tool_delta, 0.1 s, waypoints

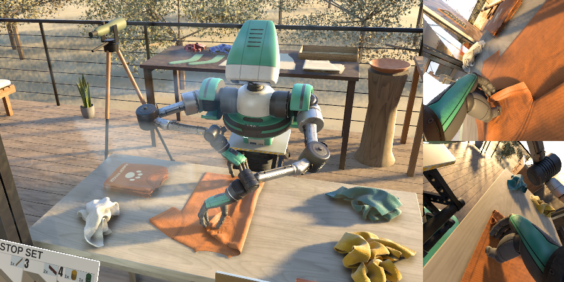R 82 907 1482, 0 100 -1, 95 0 -31, 26, tips 15 26 125, 21 67 125, 4 68 126, -12 68 122, -28 70 109. L -27 909 1161, -17 97 -19, 94 10 -33, 26, tips 15 -26 124, 21 -67 125, 4 -68 125, -13 -68 122, -28 -70 109. Base. Camera 1733, -2 45 89, 100 4 0

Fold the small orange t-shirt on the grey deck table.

R499490498499500500501t500500500i500500501m500500500l500500500 L499473501499500500501t500501500i500500500m500500500r500500500l500500500 B500500500
